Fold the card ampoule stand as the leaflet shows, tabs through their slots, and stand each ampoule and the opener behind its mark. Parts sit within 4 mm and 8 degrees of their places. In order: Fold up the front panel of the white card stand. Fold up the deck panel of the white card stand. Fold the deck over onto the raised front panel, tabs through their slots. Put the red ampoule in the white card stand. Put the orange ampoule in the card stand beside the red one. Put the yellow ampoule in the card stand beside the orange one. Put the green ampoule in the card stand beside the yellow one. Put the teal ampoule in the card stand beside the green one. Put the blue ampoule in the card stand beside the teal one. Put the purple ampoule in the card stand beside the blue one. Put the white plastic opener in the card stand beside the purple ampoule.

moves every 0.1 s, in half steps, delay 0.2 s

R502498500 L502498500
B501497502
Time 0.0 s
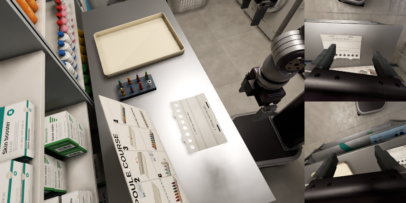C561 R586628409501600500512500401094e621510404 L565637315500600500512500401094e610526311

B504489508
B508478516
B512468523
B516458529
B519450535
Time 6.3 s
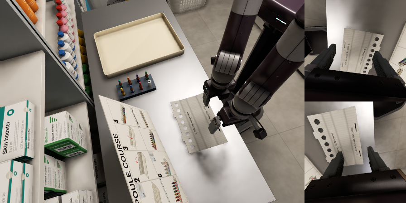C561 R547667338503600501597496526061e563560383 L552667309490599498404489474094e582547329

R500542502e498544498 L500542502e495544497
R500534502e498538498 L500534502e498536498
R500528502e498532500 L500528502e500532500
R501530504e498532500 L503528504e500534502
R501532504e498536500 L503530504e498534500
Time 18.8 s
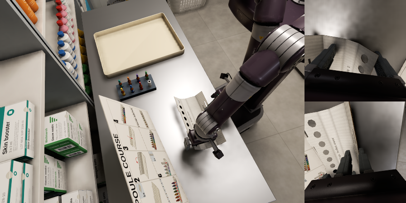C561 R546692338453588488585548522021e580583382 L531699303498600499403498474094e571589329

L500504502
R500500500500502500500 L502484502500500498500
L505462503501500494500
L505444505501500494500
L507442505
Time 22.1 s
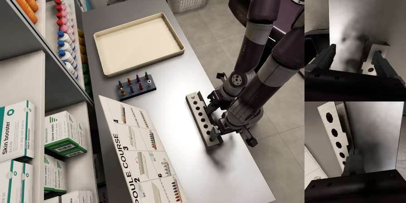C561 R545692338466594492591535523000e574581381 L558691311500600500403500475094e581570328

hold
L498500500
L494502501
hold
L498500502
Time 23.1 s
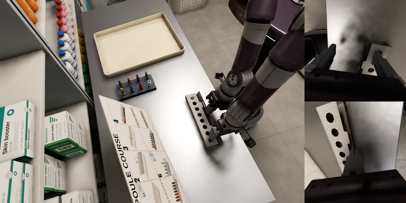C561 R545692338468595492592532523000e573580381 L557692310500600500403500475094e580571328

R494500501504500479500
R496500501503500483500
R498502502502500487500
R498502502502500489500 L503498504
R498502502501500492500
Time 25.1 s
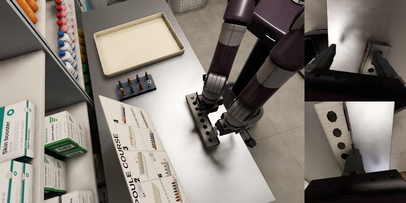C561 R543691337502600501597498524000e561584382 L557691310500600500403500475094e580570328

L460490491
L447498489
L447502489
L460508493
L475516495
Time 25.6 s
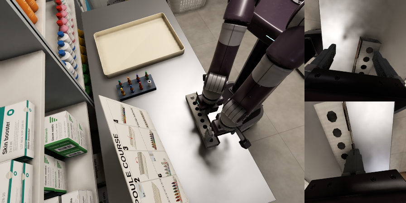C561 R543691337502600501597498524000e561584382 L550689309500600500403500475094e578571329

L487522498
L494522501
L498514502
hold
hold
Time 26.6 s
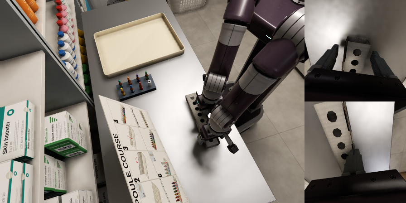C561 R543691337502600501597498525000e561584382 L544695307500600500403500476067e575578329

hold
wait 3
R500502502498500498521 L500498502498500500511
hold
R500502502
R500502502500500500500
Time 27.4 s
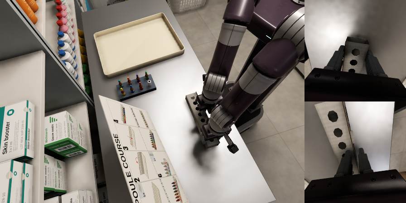C561 R543691337502600501597498525021e561584382 L544695307500600500403500475062e575578329

R500492502 L500488502
R500472502 L500470502
R495446505 L504450499
R486426513 L507434493
R469426520498504500500 L514434477
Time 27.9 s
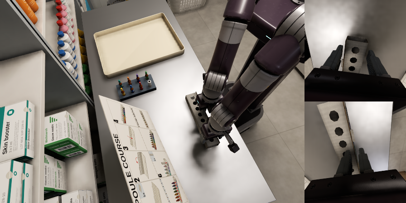C561 R542688337502600501597498525021e561582382 L544691307500600499403500475062e575576329

R450444528496514499500 L524448455
R439464532494522499500 L531464439
R439480532490528500500 L534474433
R437488534488534500500 L534478431
R430490539488534500500 L536482430
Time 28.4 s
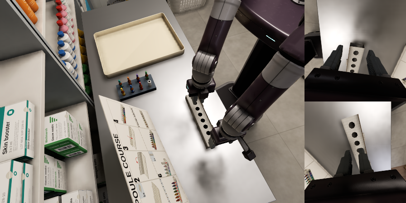C561 R531673343502600496599498513021e556570389 L549678296500600500403500476062e582566326

R423492545488534502500 L536482432
R419494547488534502500 L533484435
R417496548490534502500 L528486444
R417496548491534504500 L521488458
R417496548489534506500 L514492475
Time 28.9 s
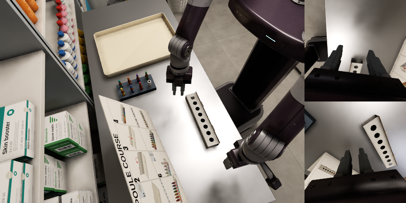C561 R511672353499599484598498482021e546566399 L558674277500600500403500475062e590567317

R420496549489534506500 L506496491
R425496546489534506500
R434496541489534508500
R445498535491534508500
R455500531491534508500
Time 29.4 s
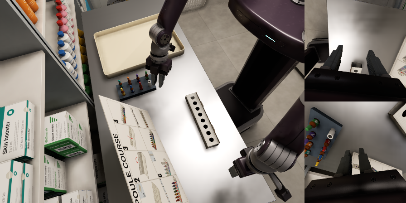C561 R490671365488597477588499452021e536566409 L560672272500600500403500475062e592568314

R454504529493528507500
R445508531495518505500
R448516526
R462524517
R479520508
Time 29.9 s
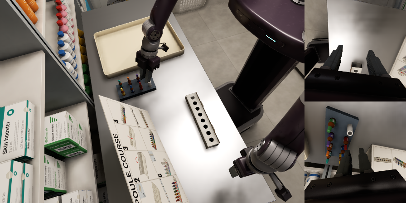C561 R476673373478594475574500433021e531569414 L560672272500600499403500475062e592568314

hold
R500500502
hold
hold
R497512505500502500507
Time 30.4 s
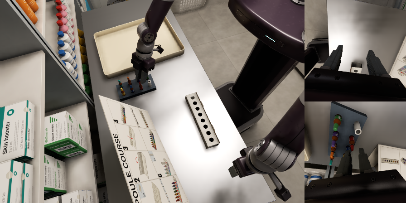C561 R472677374477594475574500433021e528574415 L560672272500600499403500475062e592568314

R493528507
R491540504
R491546498
R495540497
R497530496
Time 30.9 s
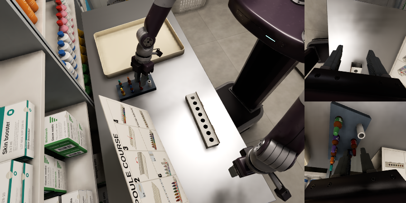C561 R470683374478594475574500432028e526579415 L560672272500600499403500475062e592568314

R498514498
R500504502
hold
hold
hold
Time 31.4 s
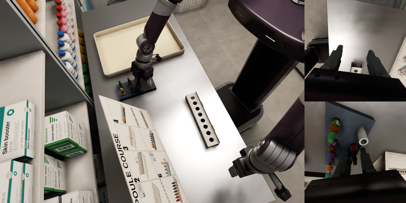C561 R469689373477594475574500432028e525586414 L560672272500600499403500475062e592568314

hold
R502496502
hold
hold
hold
R500498502500500500485
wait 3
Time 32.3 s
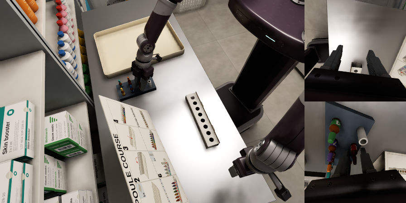C561 R469689373477594475574500432023e525586414 L560672272500600499403500475062e592568314

R502486502
R502466502
R504440499
R509418494
R527412479500498500500
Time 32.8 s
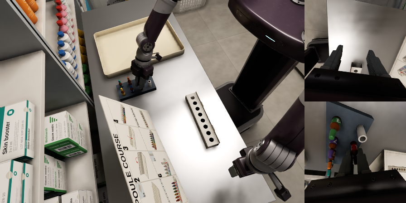C561 R469686373477594475574500432015e526583414 L560673272500600499403500475062e592568314

R551424458
R570446440
R580468428
R583484424
R585494423
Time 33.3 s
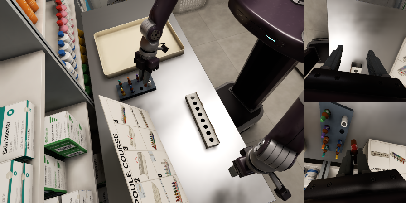C561 R478667365477594475574500433015e534567411 L560672272500600499403500475062e592568314

R586498425498498498500
R586498425
R584498426
R584498426500498500500
R584498426
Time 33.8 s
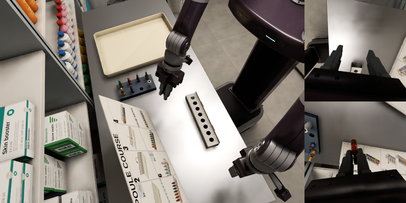C561 R500665344477594475574500433015e547564399 L560673272500600499403500475062e592568314

R586498425
R586500425498498498500
R584500427
R581506430
R577516433
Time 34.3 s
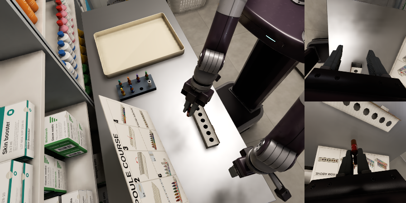C561 R523665323477594475575501434015e560568388 L560673272500600499403500475062e592568314

R566530441500498500500
R552546454
R535554471
R516550489498500498500
R504532499
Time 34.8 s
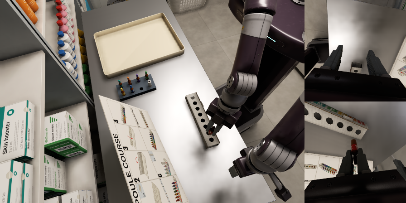C561 R541672306477594475576501434015e571582379 L560673272500600499403500475062e592568314

R499514504
hold
hold
hold
R498502502
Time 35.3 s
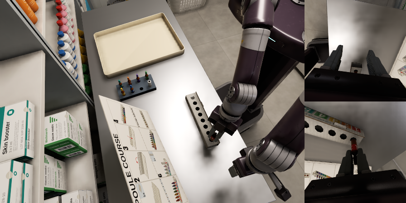C561 R543680304478594474575500434015e571590377 L560672272500600499403500475062e592568314

R498506502
R498508502
R501508504
R501510504
R501510504
hold
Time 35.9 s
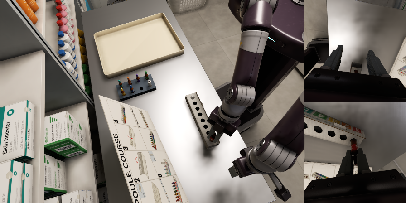C561 R543682304478594474575500434015e571591377 L560673272500600499403500475062e592568314

hold
hold
R502508502
R502516502
R501522504
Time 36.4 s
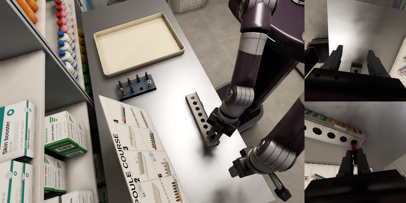C561 R542683304478594474576500434015e571593377 L560673272500600499403500475062e592568314

R501522504
R501518504
R501512504
R501506504
hold
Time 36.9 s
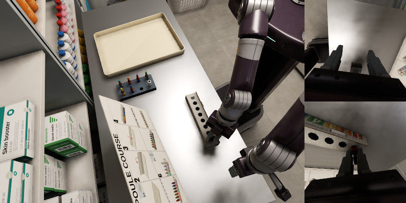C561 R543689304478594474576500434015e571598376 L560673272500600499403500475062e592568314

R500498502500500500497
hold
hold
hold
hold
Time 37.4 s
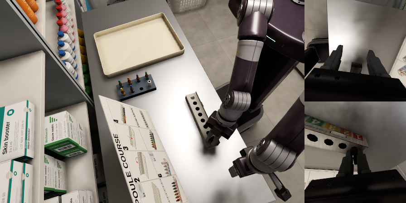C561 R542690304478594474576500434015e571599376 L560673272500600499403500475062e592568314

R501498504500500500506
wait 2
R503498504
R503488506
R506468509
R505444517
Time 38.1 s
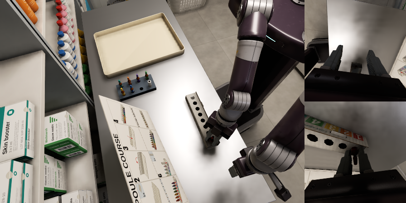C561 R542690304478594474575500434021e571599376 L560673272500600499403500475062e592568314

R501426528
R482426544
R454440561500498500500
R432462574500496500500
R420480576502496500500
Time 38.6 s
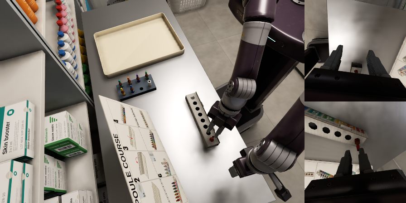C561 R542676309478594474576500435021e570581379 L560673272500600500403500475062e592568314

R417490576502496500500
R417496576500496502500
R418496574500496502500
R418498576 L503496504
R418498576502498500500
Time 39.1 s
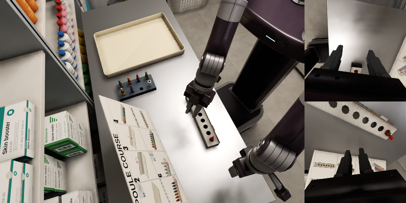C561 R522671328479594473578499438021e558569390 L560673272500600500403500475062e592568314

R416496574500496502500
R418498574500496502500
R418498576
R418498576500496500500
R420498576
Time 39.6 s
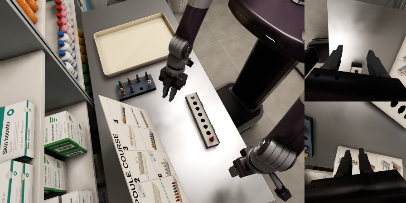C561 R500671348480594472580500440021e545567401 L560672272500600499403500475062e592568314

R420498574500496502500
R420498574502496502500
R418498574502496502500
R420500574500494502500
R423504569
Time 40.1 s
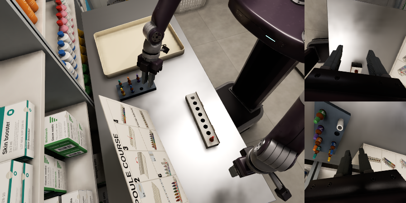C561 R478671367481594472582500443021e532570413 L560672272500600499403500475062e592568314

R430510562500498500500
R446518547
R464524527
R482520512
hold
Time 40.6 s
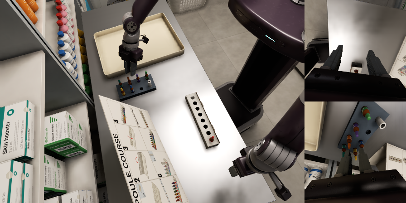C561 R459673383482594471584499446021e522580423 L560672272500600499403500475062e592568314

hold
hold
hold
hold
R500516498500500502507
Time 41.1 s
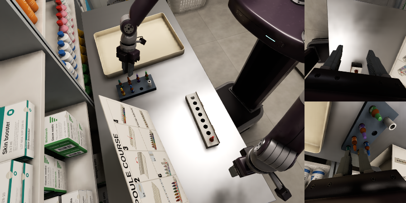C561 R456676384482594471584500446021e521583424 L560672272500600499403500475062e592568314

R497532494
R494544491
R494548489
R497544492
R497532494
